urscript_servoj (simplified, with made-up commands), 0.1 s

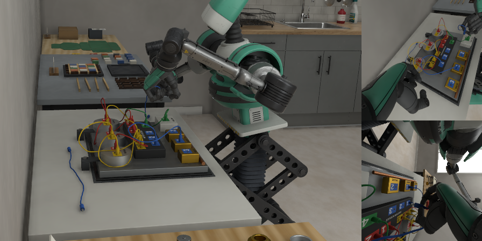R joints 53 40 -37 137 91 -72 -72, 348 24 189, 48 50 -72, -71 71 3, 1, tips 18 35 106, 19 56 108, 7 45 63, -10 43 56, -22 42 51. L joints 91 84 -55 97 119 -100 -10, 401 368 261, -42 -13 -90, -73 63 25, 12, tips 17 -28 106, 18 -66 107, 7 -44 74, -10 -40 66, -21 -39 60. Torso joints 195. Base. Camera 763 1915 680, -24 -93 -29, -97 24 4
right: servoj([0.9305, 0.6959, -0.6475, 2.3837, 1.5866, -1.2523, -1.2523])
right: rq_move(254)
right: set_thumb([0.018, 0.035, 0.106])
right: set_index([0.019, 0.056, 0.108])
right: set_middle([0.007, 0.045, 0.063])
right: set_ring([-0.010, 0.043, 0.056])
right: set_little([-0.022, 0.042, 0.051])
left: servoj([1.5855, 1.4717, -0.9597, 1.6970, 2.0831, -1.7455, -0.1698])
left: rq_move(224)
left: set_thumb([0.017, -0.028, 0.106])
left: set_index([0.018, -0.066, 0.107])
left: set_middle([0.007, -0.044, 0.074])
left: set_ring([-0.010, -0.040, 0.066])
left: set_little([-0.021, -0.039, 0.060])
set_torso([0.195])
set_base([0.000, 0.000, 0.0000])

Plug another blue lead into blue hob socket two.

right: servoj([0.8508, 0.6090, -0.7199, 2.3088, 1.7017, -1.2632, -1.6340])
right: rq_move(255)
right: set_thumb([0.019, 0.044, 0.102])
right: set_index([0.021, 0.047, 0.103])
right: set_middle([0.007, 0.045, 0.064])
left: set_thumb([0.017, -0.027, 0.106])
left: set_middle([0.007, -0.044, 0.075])
left: set_little([-0.021, -0.039, 0.059])
set_base([0.000, 0.000, -0.0002])
